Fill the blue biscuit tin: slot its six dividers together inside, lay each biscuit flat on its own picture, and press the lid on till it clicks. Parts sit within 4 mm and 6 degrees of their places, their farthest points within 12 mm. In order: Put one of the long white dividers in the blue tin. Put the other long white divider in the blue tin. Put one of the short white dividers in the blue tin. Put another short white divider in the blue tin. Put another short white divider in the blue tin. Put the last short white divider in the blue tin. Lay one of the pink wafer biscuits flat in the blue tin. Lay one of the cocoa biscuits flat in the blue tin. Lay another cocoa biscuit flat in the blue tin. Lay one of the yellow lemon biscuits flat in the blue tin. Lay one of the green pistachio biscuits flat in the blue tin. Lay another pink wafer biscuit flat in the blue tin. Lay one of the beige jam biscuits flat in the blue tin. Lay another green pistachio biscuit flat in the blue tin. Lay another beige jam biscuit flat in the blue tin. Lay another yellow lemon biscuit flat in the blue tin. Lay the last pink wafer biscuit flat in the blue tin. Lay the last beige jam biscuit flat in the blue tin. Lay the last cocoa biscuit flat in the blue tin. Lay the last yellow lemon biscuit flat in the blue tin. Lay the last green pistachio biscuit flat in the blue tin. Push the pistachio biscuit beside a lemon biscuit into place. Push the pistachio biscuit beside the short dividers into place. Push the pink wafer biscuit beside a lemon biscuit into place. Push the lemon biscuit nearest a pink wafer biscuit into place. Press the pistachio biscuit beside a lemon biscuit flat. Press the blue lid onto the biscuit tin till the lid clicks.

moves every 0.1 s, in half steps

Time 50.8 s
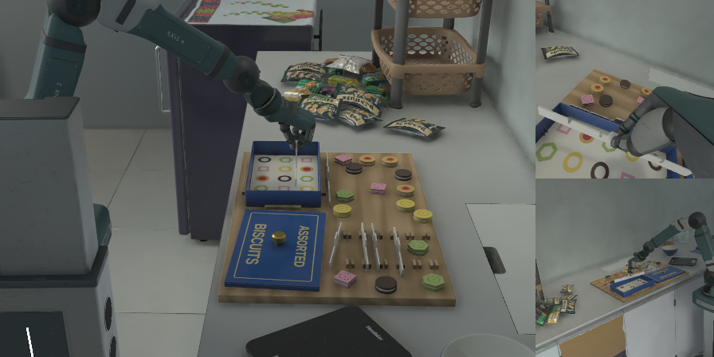C526 R513669637502592540599505485000t515539625i517552626m506545564e411577589

B541500500
B527500500
B513500500
hold
hold
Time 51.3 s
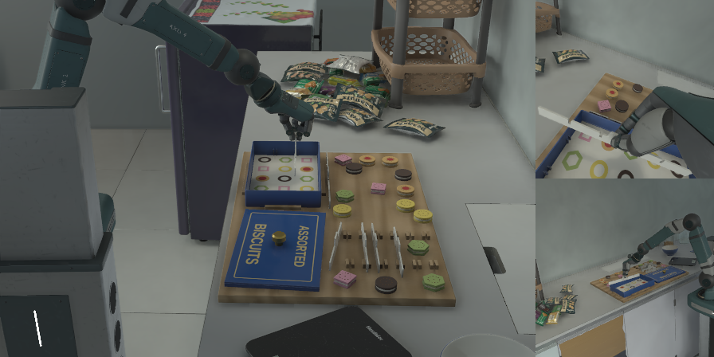C526 R513668648502592540599505485000t515539625i517552626m506545564e411577602

hold
hold
hold
hold
R500504487498500499500
R499508475496500498500
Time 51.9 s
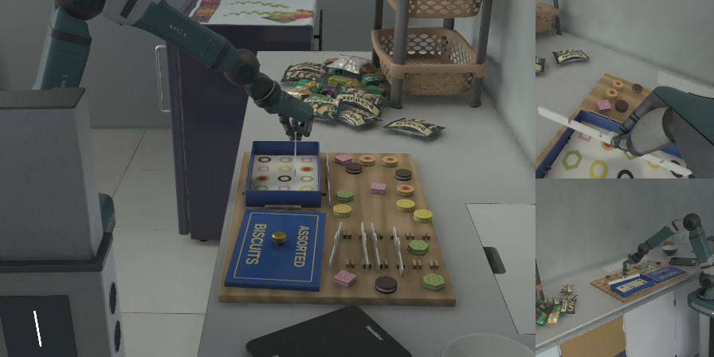C526 R513669649502592540599505485000t515539625i517552626m506545564e411577601

R498510465496500495500
R498510463496500495500
R499510466495502497500
R501508471
R500510482
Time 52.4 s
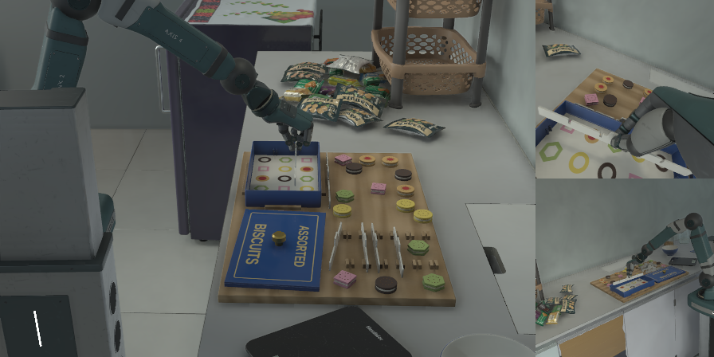C526 R513671640504593536599502484000t515539625i517552626m506545564e410576600

R499514493498500499500
R501514498
R501514498
R501512498
R500510500
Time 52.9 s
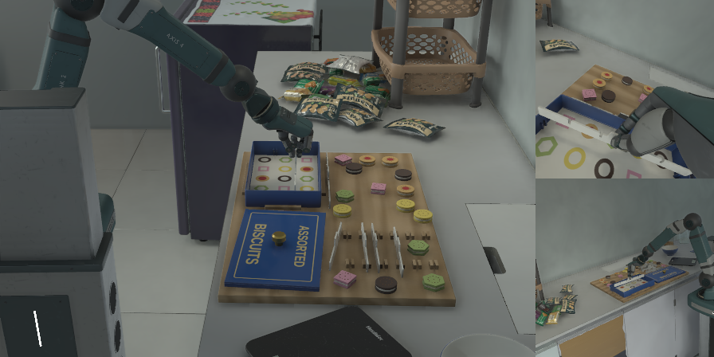C526 R513675638505593536599501484000t515539625i517552626m506545564e412577600

R500510500
R500510500
hold
hold
hold
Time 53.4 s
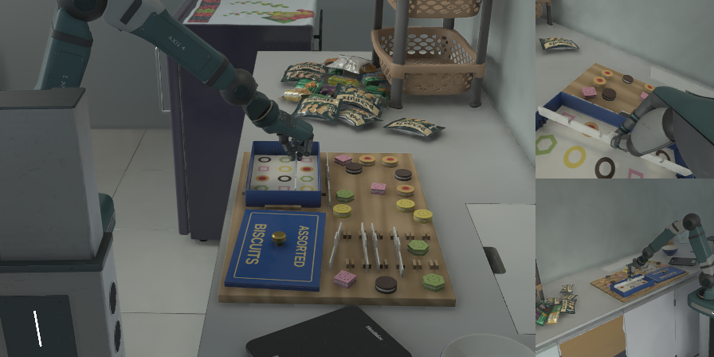C526 R513677638505593536599501484000t515539625i517552626m506545564e413577600

R500504500
R502506501
R500506500
R497504501
R496504500
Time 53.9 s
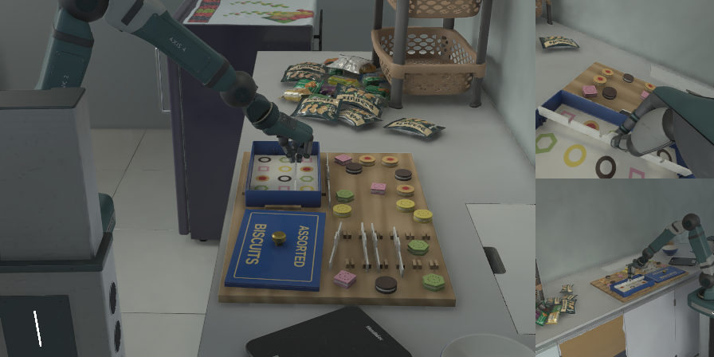C526 R513678639505593536599501484000t515539625i517552626m506545564e413577601

R496504500
R497508501
R500512500
R502512501
R504506500
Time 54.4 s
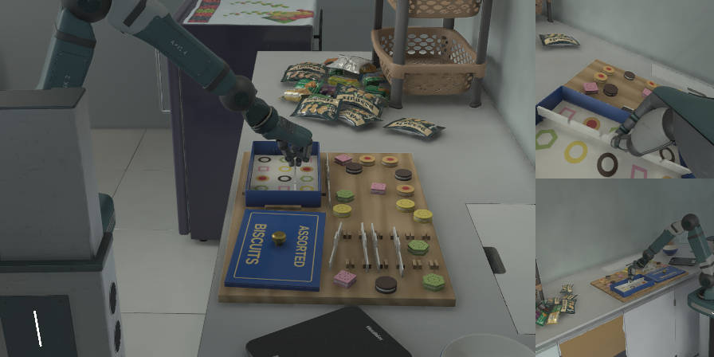C526 R512680639505593536599501484000t515539625i517552626m506545564e414577601

R504502500
R503504499
R500508500
R498508499
R500506500
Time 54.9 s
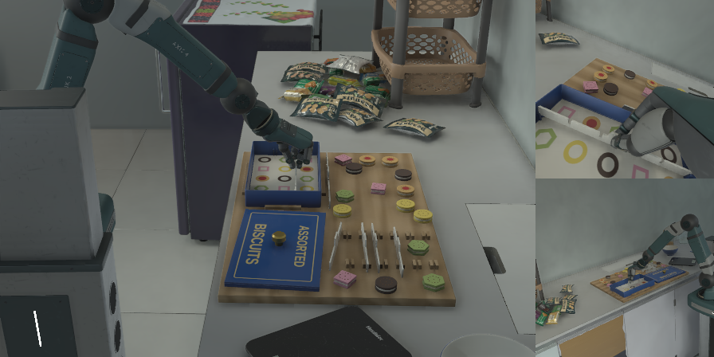C526 R513682639505593536599501484000t515539625i517552626m506545564e416578601

R500502500
hold
hold
R500506500
R500512500
R500510500
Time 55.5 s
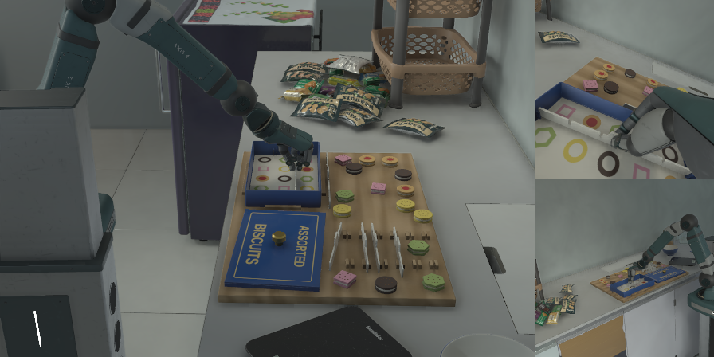C526 R513683639505593536599501484000t515539625i517552626m506545564e417578602

Rt501507498i501495499
Rt500502499i500498499
Rt500499500i500501500
Rt500496500i500503500
Rt500495500i499505500
